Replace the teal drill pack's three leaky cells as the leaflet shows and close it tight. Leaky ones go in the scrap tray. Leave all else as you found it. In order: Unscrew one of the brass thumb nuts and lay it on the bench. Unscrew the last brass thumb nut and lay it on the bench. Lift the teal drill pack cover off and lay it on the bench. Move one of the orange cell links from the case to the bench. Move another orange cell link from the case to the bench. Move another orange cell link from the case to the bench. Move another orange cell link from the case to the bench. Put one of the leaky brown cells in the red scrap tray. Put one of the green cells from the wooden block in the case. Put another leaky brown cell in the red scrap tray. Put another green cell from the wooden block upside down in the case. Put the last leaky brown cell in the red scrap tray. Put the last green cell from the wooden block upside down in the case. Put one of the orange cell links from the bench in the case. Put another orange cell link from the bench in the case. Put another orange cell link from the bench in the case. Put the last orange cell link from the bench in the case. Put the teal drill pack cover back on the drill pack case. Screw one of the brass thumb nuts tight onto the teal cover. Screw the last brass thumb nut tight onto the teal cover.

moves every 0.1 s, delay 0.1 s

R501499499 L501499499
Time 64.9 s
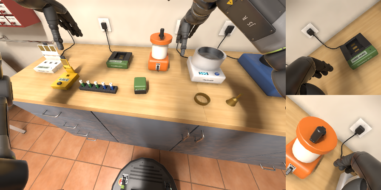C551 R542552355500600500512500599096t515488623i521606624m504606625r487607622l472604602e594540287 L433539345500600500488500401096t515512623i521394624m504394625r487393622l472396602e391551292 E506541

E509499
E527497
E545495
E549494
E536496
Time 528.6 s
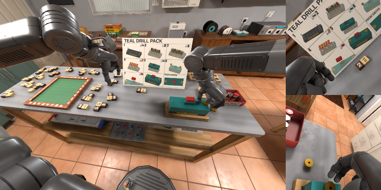C547 R572594318500600500584500446036t515521624i524572625m507573625r490542563l478540557e590521271 L467566336500600500468500405039t515491624i515417625m507457574r490460566l478461560e384529289 E518540

R501498499
Rr500499501l501500501
hold
R500498499r500499501
R500497499r500500501l500499501
R500492499r500500501
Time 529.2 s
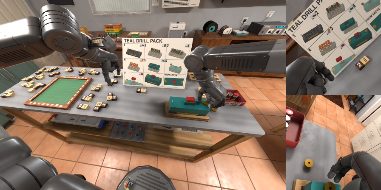C547 R572594318500600500584500446036t515521624i524572625m507572625r490540565l479540559e590521271 L467566336500600500468500405039t515491624i515417625m507457574r490460566l478461560e384529289 E518540

R501485498
R501477498e495485494
R501472498e490478492
R501473499500497500500e489477491
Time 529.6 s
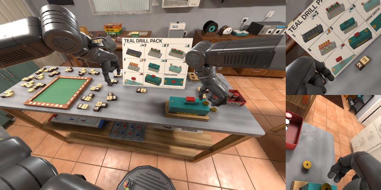C547 R572589318500600500584500446036t515521624i524572625m507572625r490540566l478539560e590518270 L467566336500600500468500405039t515491624i515417625m507457574r490460566l478461560e384529289 E518540

R503478499500490500500
R508485500500481500500
R514490501500472500500
R518495501500466500500
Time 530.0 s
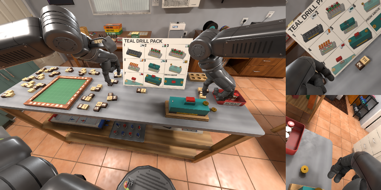C547 R573581319500600500590500456036t515521624i524572625m507572625r490540566l478539560e588511266 L467566336500600500468500405039t515491624i515417625m507457574r490460566l478461560e384529289 E518540

R519499501500462500500
R518502501501461500500
R517505501501460500500
R516506501501460500500
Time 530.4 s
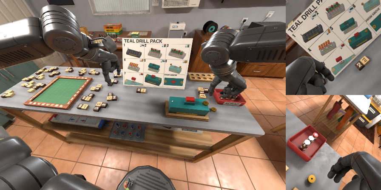C547 R579581320500600499600500501036t515521624i524572625m507572625r490540566l478539560e598510258 L467566336500600500468500405039t515491624i515417625m507457574r490460566l478461560e384529289 E518540

R515507500500460500500
R514508500500460500500
R513510500500460500500e532515468
R512511500501460500500e530518468
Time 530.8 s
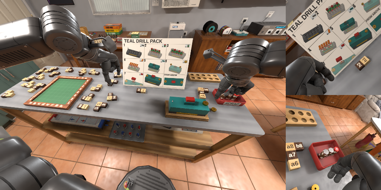C547 R585584320500600499586500551036t515521624i524572625m507572625r490540566l478539560e610515247 L467566336500600500468500405039t515491624i515417625m507457574r490460566l478461560e384529289 E518540

R511511500501460500500e530524468
R511513500501460500500e530530469
R510515500500460500500
R509516500500461500500
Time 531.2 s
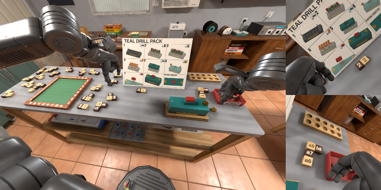C547 R589588321500600500549500587036t515521624i524572625m507572625r490540566l478539560e621523235 L467566336500600500468500405039t515491624i515417625m507457574r490460566l478461560e384529290 E518540

R507517500500461500500
R506517500501465501500
R504517500501470501500
R502516499500479500500
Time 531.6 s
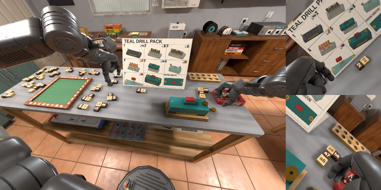C547 R592595321500600500501500600036t515521624i524572625m507572625r490540566l478539560e628533228 L467566336500600500468500405039t515491624i515417625m507457574r490460566l478461560e384529290 E518540

R500515499500488500500e501505501
R500511499500494500500e500501501
R500506499e500500500
Re501502499
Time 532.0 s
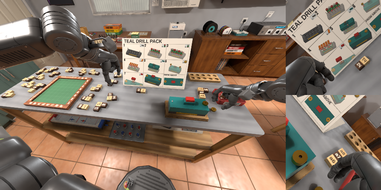C547 R592601321500600500481500598036t515521624i524572625m507572625r490540566l478539560e629536227 L467566336500600500468500405039t515491624i515417625m507457574r490460566l478461560e384529289 E518540

hold
hold
R499506499i500501500
R499513500e501509504
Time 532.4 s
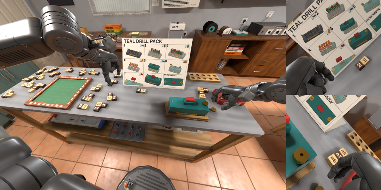C547 R592601321500600500481500598036t515521624i524572625m507572625r490540566l478539560e629537228 L467566336500600500468500405039t515491624i515417625m507457574r490460566l478461560e384529290 E518540

R499521500e502514505
R500522500e503515503
R500520500
R500516499
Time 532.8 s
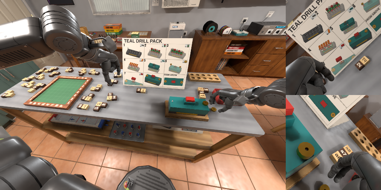C547 R592608321500600500481500598037t515521624i524573625m507572625r490540566l478539560e629540229 L467566336500600500468500405039t515491624i515417625m507457574r490460566l478461560e384529289 E518540

R500509499
hold
hold
hold
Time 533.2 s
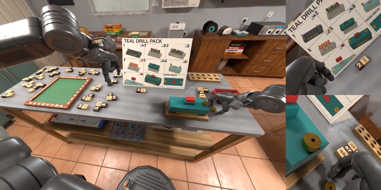C547 R592612321500600500481500598037t515521624i524573625m507572625r490540566l478539560e630542229 L467566336500600500468500405039t515491624i515417625m507457574r490460566l478461560e384529290 E518540

hold
hold
R499499500
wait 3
Rt500502500i500498500m500497500
Rt500504500i500495500m500495500
Rm500495500
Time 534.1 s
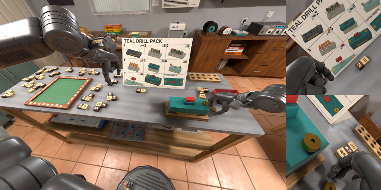C547 R592612322500600500481500598035t515522624i524572625m507571625r490540566l478539560e630542230 L467566336500600500468500405039t515491624i515417625m507457574r490460566l478461560e384529290 E518540

Rt500504500i500495500m500495500
Rt500503500i500495500m500495500
Rt500503500i500495500m500495500
Rt500503500i500495500m500495500
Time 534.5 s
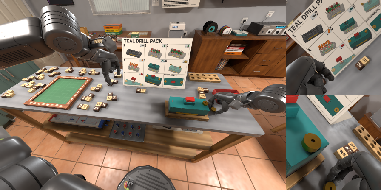C547 R592612322500600500481500598023t515526624i524565625m507564625r490540566l478539560e630542230 L467566336500600500468500405039t515491624i515417625m507457574r490460566l478461560e384529290 E518540

Rt500504500i500495500m500495500
Rt500499500i500495500m500494500
Rt500503499i499499499m500498499
Rt501511497i499497498m499497497r500500498l501501498
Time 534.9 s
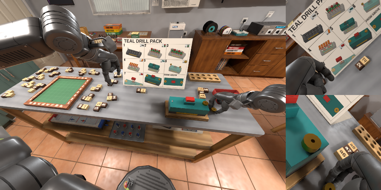C547 R592612322500600500481500598019t515526625i524561626m507560626r490540566l478539560e630542230 L467566336500600500468500405039t515491624i515417625m507457574r490460566l478461560e384529290 E518540

Rt501518495i499496498m499496497r500500497
Ri499494498m499494497l501501497
Rt501514496i499492498m500493497r500500497
Rr500500497l500500498
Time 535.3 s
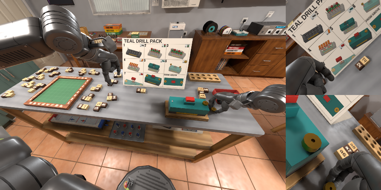C547 R592613322500600500481500598017t515530624i524562625m506560625r490540563l479540557e629542230 L467566336500600500468500405039t515491624i515417625m507457574r490460566l478461560e384529290 E518540

Rl500500498
Rr500500497l500500498
hold
R500494499r500501497l500501498
R500486499
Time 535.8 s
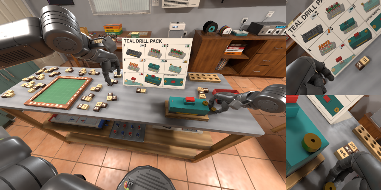C547 R592613322500600500481500598017t515530624i524562625m506560625r490540560l479540554e629542230 L467566336500600500468500405039t515491624i515417625m507457574r490460566l478461560e384529290 E518540

R499476499500498500500
R498468499500494500500r500501498l500501498
R495463499500485500500
R489459500500475500500
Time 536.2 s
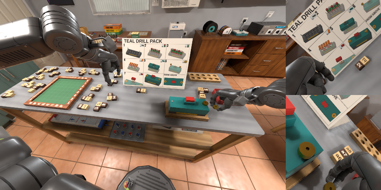C547 R592606321500600500478500598017t515530624i524562625m506560625r490541557l478541552e630541228 L467566336500600500468500405039t515491624i515417625m507457574r490460566l478461560e384529290 E518540

R482460500500467500500r500502499
R475463500500462500500e494495516
R472469500500460500500e491495524
R470474501500460500500
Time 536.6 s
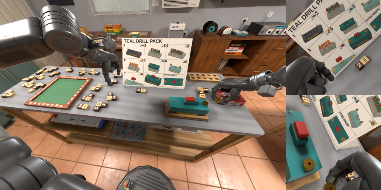C547 R585590322500600500438500579016t515530624i524562625m506560625r490543556l478542551e628538233 L467566336500600500468500405039t515491624i515416625m507457574r490460566l478461560e384529290 E518540

R469478501500460500500
R468481500500460500500
R468483500500460500500
R467485500500460500500e476498540
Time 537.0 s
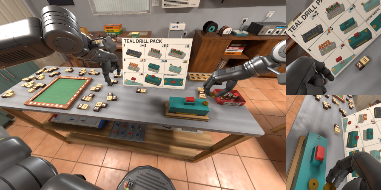C547 R575583322500600500410500544016t515530624i524562625m506560625r490543556l478542551e624539242 L467566336500600500468500405039t515491624i515417625m507457574r490460566l478461560e384529289 E518540

R467487500500460500500e472497541
R466488500500460500500e468496541
R466491500500461500500e465499541
R464492501500461500500e461498539
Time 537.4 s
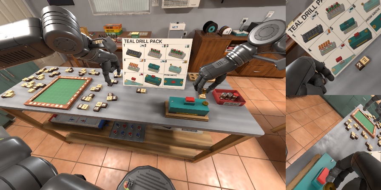C547 R562578323500600500400500493016t515530624i524562625m506560625r490543556l478542551e615538257 L467566336500600500468500405039t515491624i515417625m507457574r490460566l478461560e384529289 E518540

R463494500500461500500e456498540
R461497500500461500500e452500539
R461500500500462500500e451502534
R461506500500464499500e449502531
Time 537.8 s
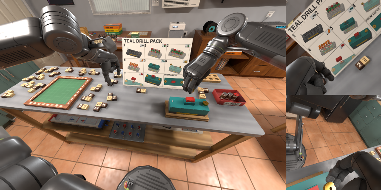C547 R547576324500600500420500440016t515530624i524562625m506560625r490543556l478542551e595538275 L467566336500600500468500405039t515491624i515416625m507457574r490460566l478461560e384529289 E518540

R467512500500469499500
R477519500500476500500
R488521499500484500500
R496520499
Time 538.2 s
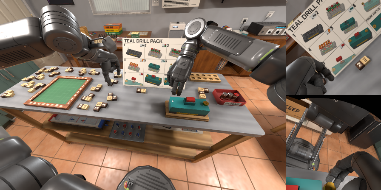C547 R536580324500600500446500416016t515530624i524562625m506560625r490543556l478542551e584539282 L467566336500600500468500405039t515491624i515417625m507457574r490460566l478461560e384529289 E518540

R499514498
hold
hold
R501499499i498491497m500494498
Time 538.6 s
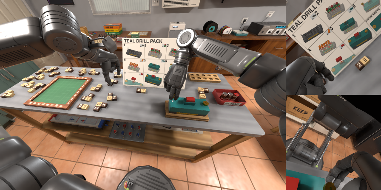C547 R534586324500600500452500412016t515530624i524562625m506560625r490543556l478542551e582543283 L467566335500600500468500405039t515491624i515417625m507457574r490460566l478461560e384529289 E518540

hold
hold
hold
hold
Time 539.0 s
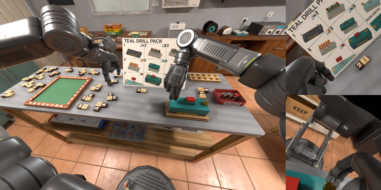C547 R535586324500600500452500413017t515530624i524562625m507560625r490543556l478542551e582543283 L467566336500600500468500405039t515491624i515417625m507457574r490460566l478461560e384529289 E518540

R501499498
hold
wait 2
R501500499
R501501499
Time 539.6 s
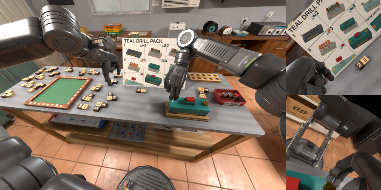C547 R535586324500600500451500413017t515530624i524562625m507560625r490543556l478542551e582543283 L467566336500600500468500405039t515491624i515417625m507457574r490460566l478461560e384529289 E518540

R501503499
R501504498
R501504498
R501504498
